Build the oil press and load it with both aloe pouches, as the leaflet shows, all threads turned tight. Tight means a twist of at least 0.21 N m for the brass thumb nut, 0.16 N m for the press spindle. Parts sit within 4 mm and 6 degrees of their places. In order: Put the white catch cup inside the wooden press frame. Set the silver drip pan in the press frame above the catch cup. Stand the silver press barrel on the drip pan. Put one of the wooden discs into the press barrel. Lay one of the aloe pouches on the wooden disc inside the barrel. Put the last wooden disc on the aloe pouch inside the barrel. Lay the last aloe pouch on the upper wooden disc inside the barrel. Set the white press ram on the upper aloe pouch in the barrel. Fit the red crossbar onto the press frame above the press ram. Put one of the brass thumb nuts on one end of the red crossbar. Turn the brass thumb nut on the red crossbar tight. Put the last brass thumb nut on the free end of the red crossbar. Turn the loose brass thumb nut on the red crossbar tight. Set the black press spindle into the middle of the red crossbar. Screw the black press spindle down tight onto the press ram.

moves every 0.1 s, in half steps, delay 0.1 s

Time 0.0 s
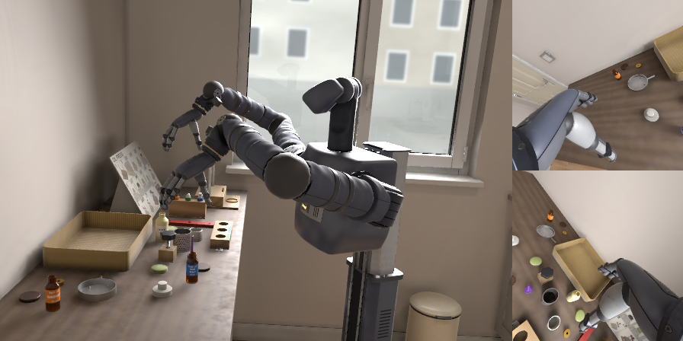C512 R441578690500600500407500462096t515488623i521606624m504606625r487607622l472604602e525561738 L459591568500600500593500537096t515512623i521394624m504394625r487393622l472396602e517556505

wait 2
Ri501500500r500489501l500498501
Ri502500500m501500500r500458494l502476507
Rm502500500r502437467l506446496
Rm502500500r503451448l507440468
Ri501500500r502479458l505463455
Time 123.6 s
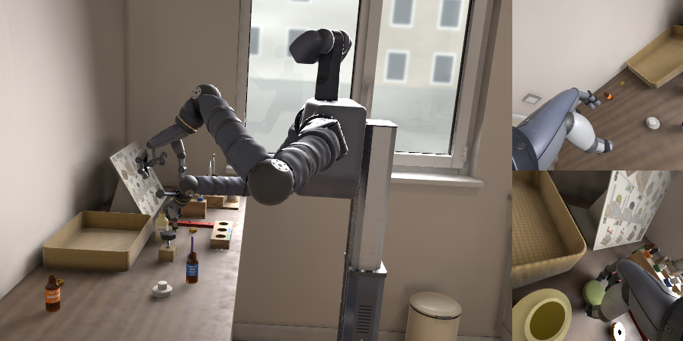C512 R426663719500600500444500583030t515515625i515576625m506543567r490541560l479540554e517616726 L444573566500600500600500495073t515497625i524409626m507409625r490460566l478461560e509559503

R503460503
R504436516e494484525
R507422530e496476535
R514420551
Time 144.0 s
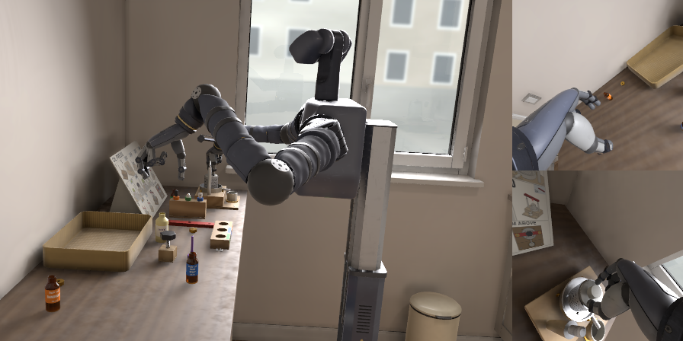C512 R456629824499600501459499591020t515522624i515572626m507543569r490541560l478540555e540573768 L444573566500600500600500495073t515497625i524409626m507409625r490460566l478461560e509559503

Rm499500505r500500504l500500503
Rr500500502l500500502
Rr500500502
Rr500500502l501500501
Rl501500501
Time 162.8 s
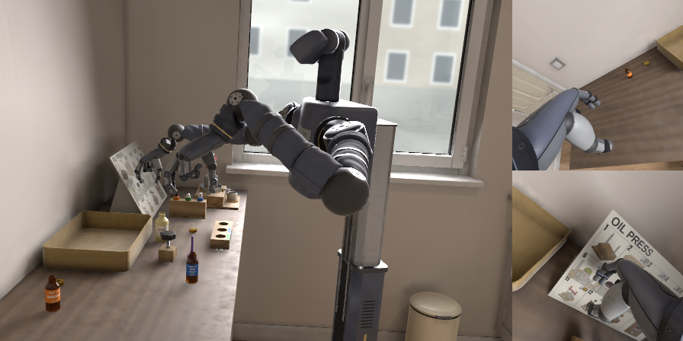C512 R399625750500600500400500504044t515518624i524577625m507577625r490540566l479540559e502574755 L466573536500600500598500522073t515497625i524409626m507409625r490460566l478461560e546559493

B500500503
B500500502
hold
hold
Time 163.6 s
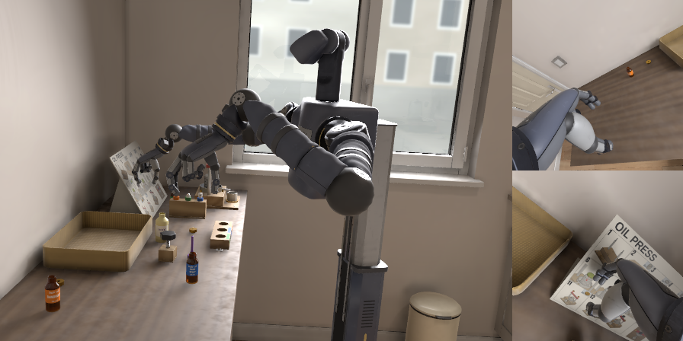C512 R397625748500600500400500503044t515518624i524577625m507577625r490540566l479540559e501574755 L467573535500600500597500523073t515497625i524409626m507409625r490460566l478461560e547559493

B500500504
B500500504
B500500505
B500500506
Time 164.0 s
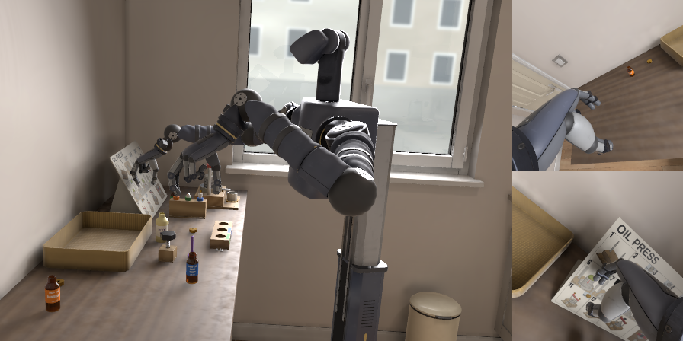C512 R396625746500600500400500502044t515518624i524577625m507577625r490540566l479540559e500574754 L468573534500600500597500524073t515497625i524409626m507409625r490460566l478461560e549559493

B500500506
B500500506
B500500506
B500500507
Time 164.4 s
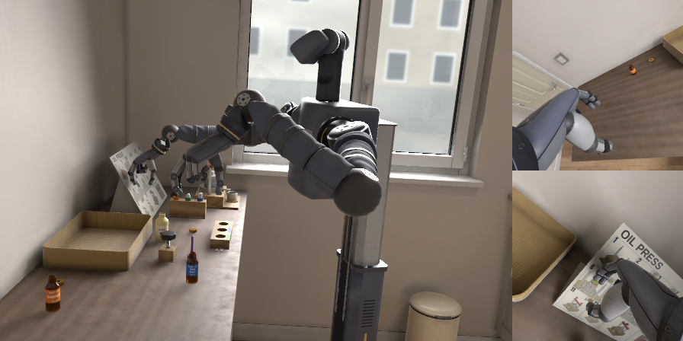C512 R394625743500600500400500500044t515518624i524577625m507577625r490540566l479540559e497574753 L470573532500600500597500526073t515497625i524409626m507409625r490460566l478461560e551559492

B500500507
B500500508
B500500508
B500500508
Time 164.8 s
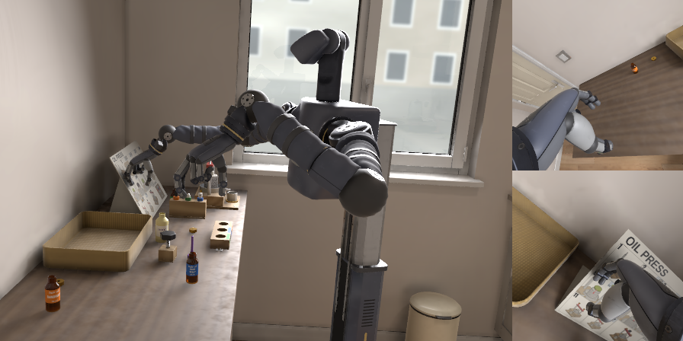C512 R392625739500600500400500498044t515518624i524577625m507576625r490540566l479540559e495574751 L473573530500600500596500528073t515497625i524409626m507409625r490460566l478461560e555559492

B500500508
B500500509
B500500509
B500500509
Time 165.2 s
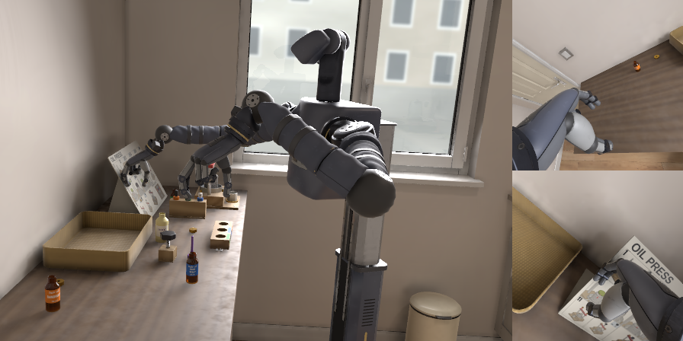C512 R389625735500600500400500495043t515518624i524577625m507576625r490540566l479540559e492574749 L475573528500600500595500531073t515497625i524409626m507409625r490460566l478461559e558559492

B500500509
Rm499501500 B500500509
Rm499502500 B500500509
B500500508
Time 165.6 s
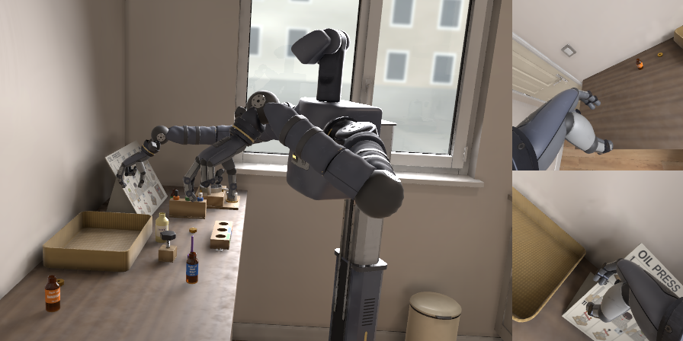C512 R386625730500600500400500492044t515518624i524577625m506576625r490540566l479540559e488574747 L478573525500600500594500533073t515497625i524409626m507409625r490460566l478461559e562559492

Rm501500500 B500500508
Rm501499500 B500500508
B500500509
B500500509
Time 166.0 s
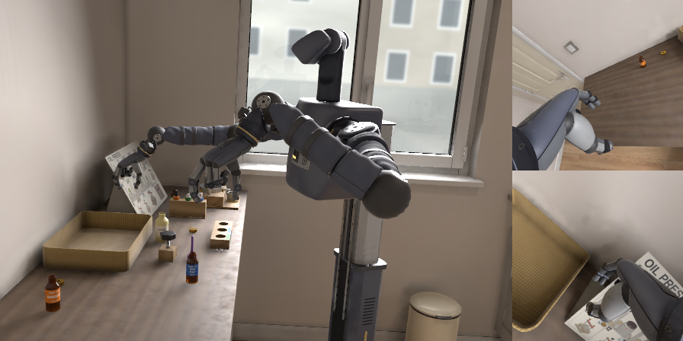C512 R384625726500600500401500490044t515518624i524577625m507577625r490540566l479540559e485574745 L481573523500600500593500536073t515497625i524409626m507409625r490460566l478461560e566559492

B500500508
B500500507
B500500507
B500500507
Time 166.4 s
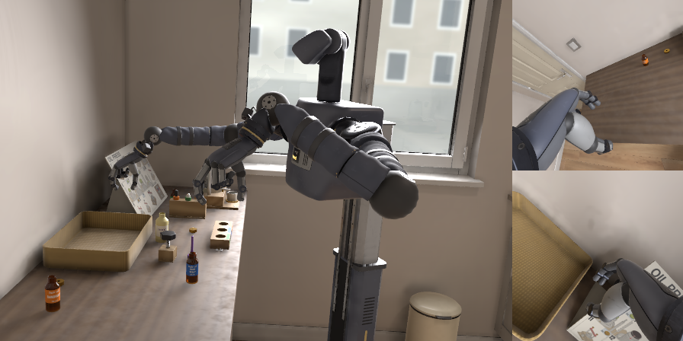C512 R381625721500600500401500487044t515518624i524577625m507576625r490540566l479540559e483574743 L484573521500600500593500538073t515497625i524409626m507409625r490460566l478461560e569559492

B500500507
B500500506
B500500506
B500500505
